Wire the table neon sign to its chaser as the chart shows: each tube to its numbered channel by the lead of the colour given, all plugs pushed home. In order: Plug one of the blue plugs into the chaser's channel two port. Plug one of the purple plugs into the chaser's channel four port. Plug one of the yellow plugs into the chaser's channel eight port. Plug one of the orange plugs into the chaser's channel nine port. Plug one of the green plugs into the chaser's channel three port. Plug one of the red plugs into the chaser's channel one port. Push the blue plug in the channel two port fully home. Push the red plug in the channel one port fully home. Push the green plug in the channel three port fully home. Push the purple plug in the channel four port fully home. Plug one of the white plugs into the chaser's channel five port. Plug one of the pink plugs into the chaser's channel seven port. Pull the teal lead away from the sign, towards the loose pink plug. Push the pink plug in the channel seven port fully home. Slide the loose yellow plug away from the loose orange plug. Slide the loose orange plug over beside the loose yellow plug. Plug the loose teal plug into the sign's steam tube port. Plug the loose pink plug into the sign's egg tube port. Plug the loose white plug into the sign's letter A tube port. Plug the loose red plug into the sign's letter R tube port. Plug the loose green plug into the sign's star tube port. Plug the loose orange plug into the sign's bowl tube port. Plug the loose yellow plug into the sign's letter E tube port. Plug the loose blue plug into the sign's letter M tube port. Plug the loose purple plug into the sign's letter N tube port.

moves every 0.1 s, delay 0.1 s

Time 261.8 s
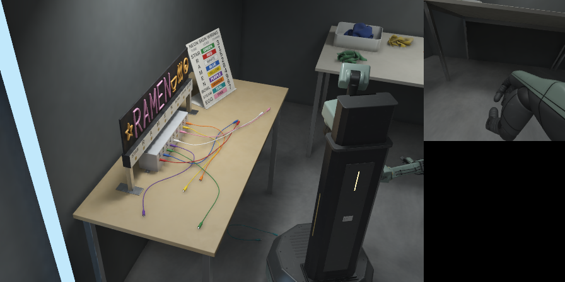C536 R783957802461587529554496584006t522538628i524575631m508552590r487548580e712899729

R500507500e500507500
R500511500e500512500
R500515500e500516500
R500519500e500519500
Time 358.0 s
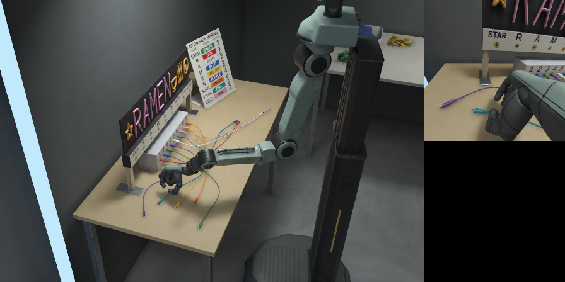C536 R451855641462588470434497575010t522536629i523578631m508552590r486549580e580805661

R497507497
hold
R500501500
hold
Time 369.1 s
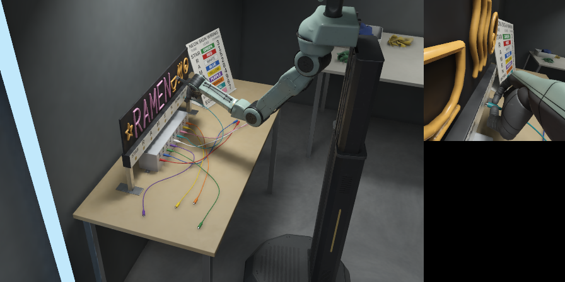C536 R470826792461589521540496591000t522542629i525566632m508554577r486552569e553790700

R495499502
R493499503
R492499504
R491499504
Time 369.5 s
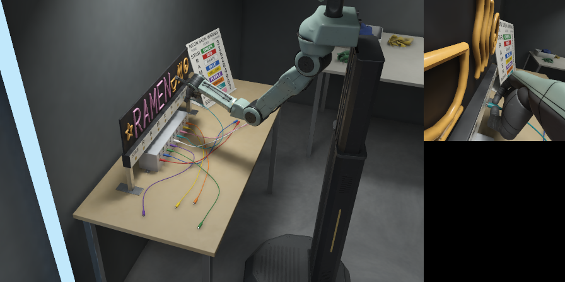C536 R470826792461590521541496591000t520543629i525566632m508554576r486552567e552789701

R490499504
hold
hold
R494499503t506520490
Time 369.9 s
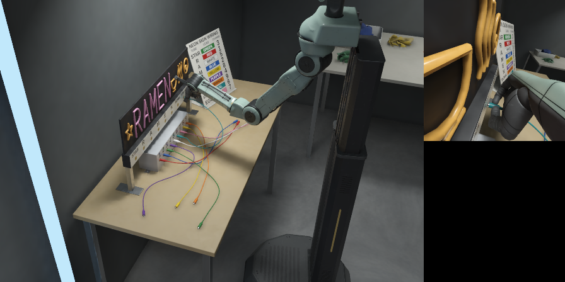C536 R469826792461589521541496591000t519543628i525566632m508554576r486552567e551788701

R496499502
hold
R496499502
hold
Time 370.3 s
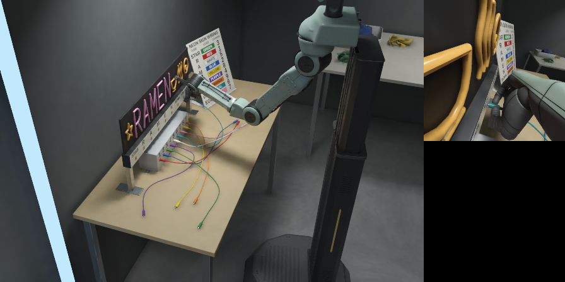C536 R469825792461589521541496591000t519543629i525566632m508554576r486552567e552789701

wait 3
R495498501
R495497501
R494497502
R492497502
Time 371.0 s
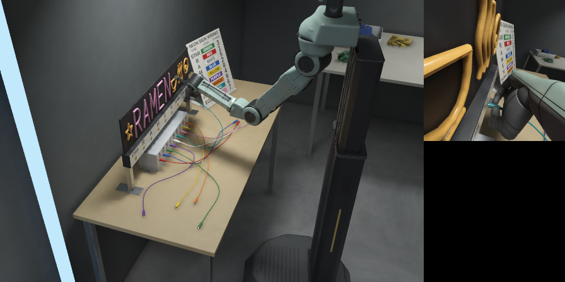C536 R469825792461590521541496591000t519543629i525566633m508554576r486552567e552789701

R491497503
R490497503
R491498503
hold
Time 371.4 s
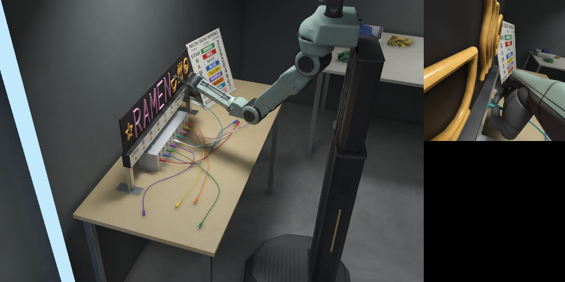C536 R468825792461590521541496591000t519543629i524566633m508554576r486552567e551788701

hold
R494499502t503510495i502489493
R495499502t499500500i500499500
R496499501t500499500i500501500
R499500500t501499500
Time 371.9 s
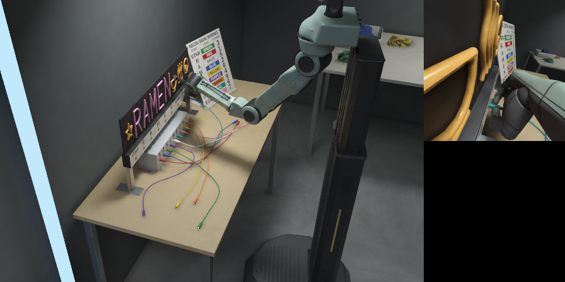C536 R468825793461589521541496591000t518543629i524566633m508554576r486552567e551788702

R502502499t501499500i500501500
R503501499t501498500i500501500
R502498499t500494500i499506500m500500501r500500501
R501495499t502491500i499511498m500499506r500498505
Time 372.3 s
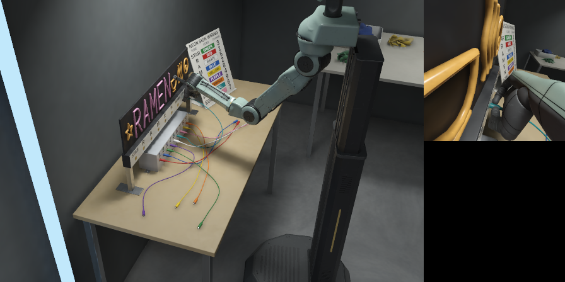C536 R468825792460589521541496591000t519541629i524568633m508554576r486552567e551788701

R502491499t503490502i499512498m500500507r500497508
R506488498t502494500i499507498m500500507r500497508
R514487498500502500500t502498500m500500507r500499506
R523487499500504500500t501501499m500499506r500500504
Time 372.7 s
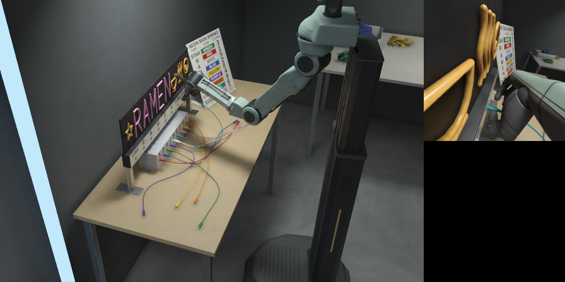C536 R469821792460589521541496591016t521531630i523580631m508553583r486548575e552789701

R532490501500507500500t501502500r500500503
R540495504500510500500m500500502
R544498508500513500500t500501500
R546501510500515500500
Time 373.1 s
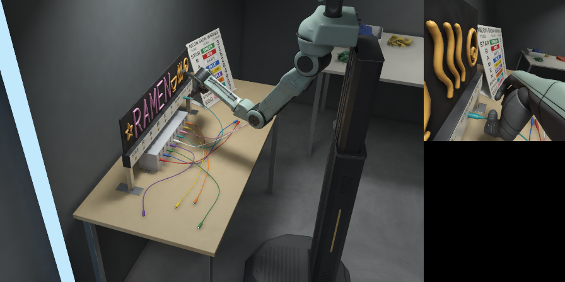C536 R483817793462589525550496587014t522533629i523580630m508552589r486548579e558793699

R546505510500516500500
R546509511500516500500
R545513510500516500500
R544516510501516499500
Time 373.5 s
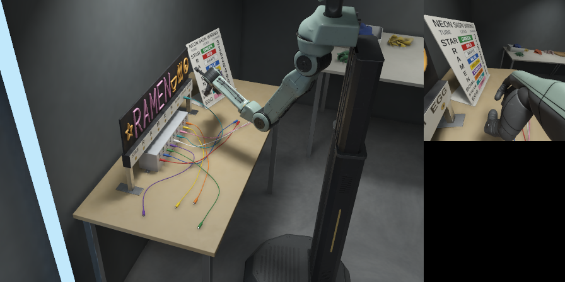C536 R503819797468589533569497573014t522533629i523580630m508552589r486548580e565796698

R543518510501515499500
R542518510500515500500
R542518510500516500500
R542519510501516499500
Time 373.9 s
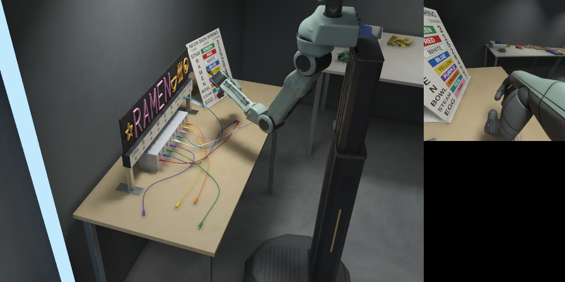C536 R523826802477589540584497555014t522533629i523580630m508552589r486548580e570798698

R542519510501515500500
R542518510500515500500
R542517510500515499500
R541517510501515499500
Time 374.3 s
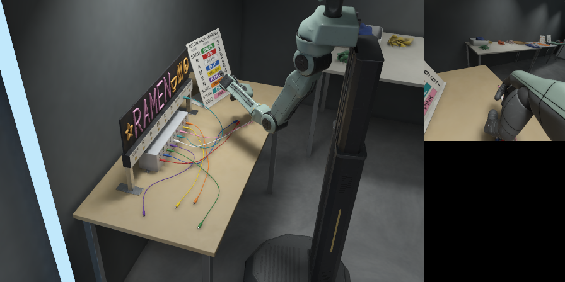C536 R542835807486588545594497534014t522533629i523580630m508552589r486548580e574798700

R541517510501515500500
R542517510500515500500
R542517510500515499500
R541517510501515499500
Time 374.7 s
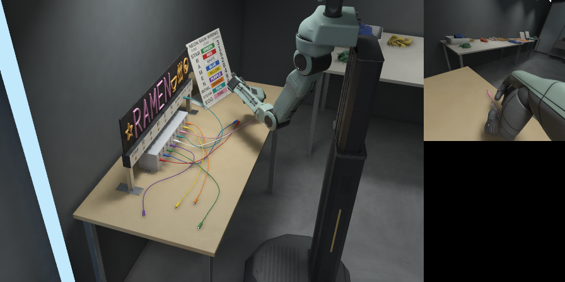C536 R561843812497588548599497511014t522533629i523580630m508552589r486548580e577798704

R537518510501514500500
R532519511500512500500
R524519510500509500500
R515517509500505500500
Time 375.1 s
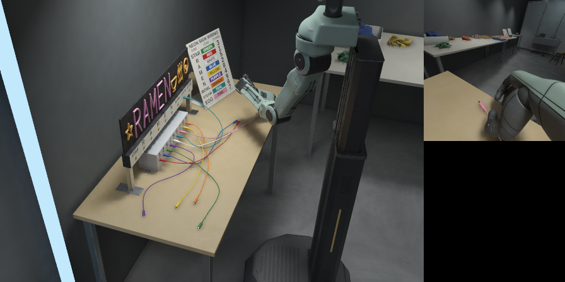C536 R579851817507588548599497490014t522533629i523580630m508552589r486548580e579795711

R507513506500502499500
R502508503
R500504501
hold
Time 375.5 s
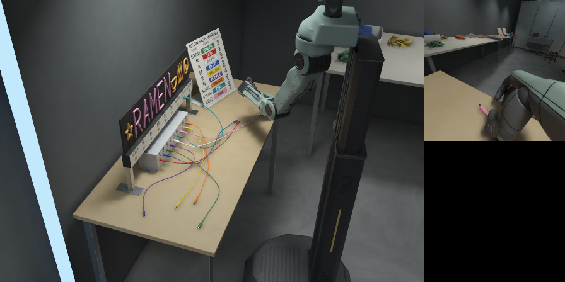C536 R583857820510587547599496486014t522533629i523580630m508552589r486548580e579792716

hold
R500501503
R500503505
R500506509
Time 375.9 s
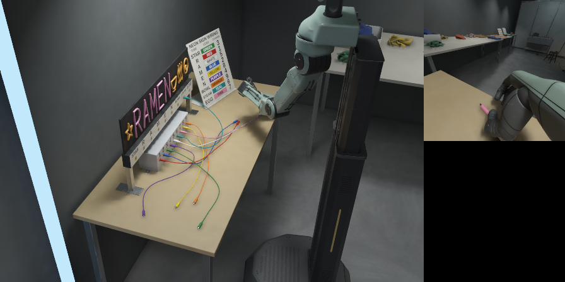C536 R583858821510587548599496486014t522533629i523580630m508552589r486548580e578792717

R500509512500500501500
R500510511
R500510508
R500509505
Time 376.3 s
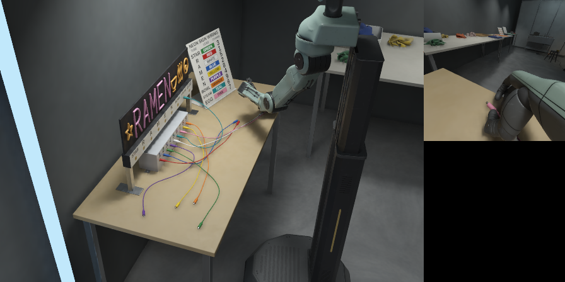C536 R583862826510587547599497486014t522533629i523580630m508552589r486548580e577787723

R500508502
R501506499
R500503500
R500502500
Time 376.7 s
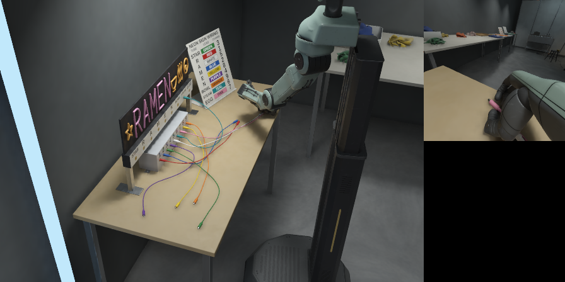C536 R583865826510587548599497486014t522533629i523580630m508552589r486548580e576785726

hold
hold
Rt500502500i501497500
Rt500504500i501495500
hold
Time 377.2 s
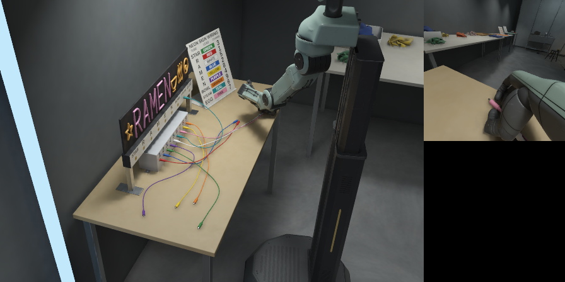C536 R583865826509587548599497486012t523534628i523578630m508552589r486548580e576785726

Ri500495500
Ri500495500
Rt499501500i500495500
Rt499502500i500495500
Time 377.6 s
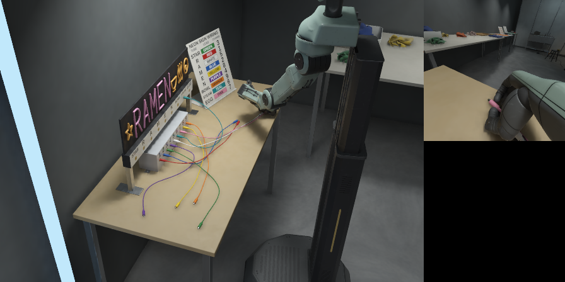C536 R583865826509587548599497486006t523538628i524572630m508552589r486548580e576785726

Rt499503500i500495500
Rt499503501i500495500
Rt499500500i500499499
Rt500502499i501498498m500500499r500500498
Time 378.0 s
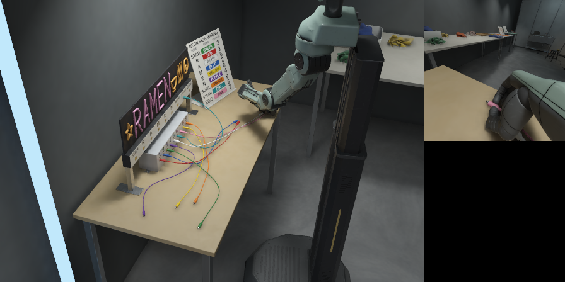C536 R583865826509587548599497486001t523539629i524567631m508552589r486548580e576784726

Rt500505497i501496496m500500496r500500496
Rt500506497i501495497
Rt501507498i501494498m500500496r500500496
Rt500503500i500496500m500500496r500500497
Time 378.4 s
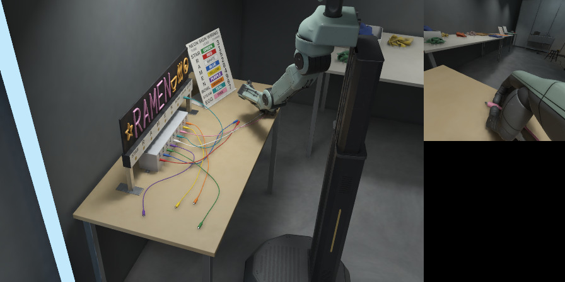C536 R583865826509588547599497486000t522541627i525566629m508553586r486548576e576784726

Rt500501500i500498500m500500496r500500497
Rt500502500m500500496r500501497
R500500500t501503499i501497498m500500496r500501497
R500497500t501505498i501496498m500500496r500501497
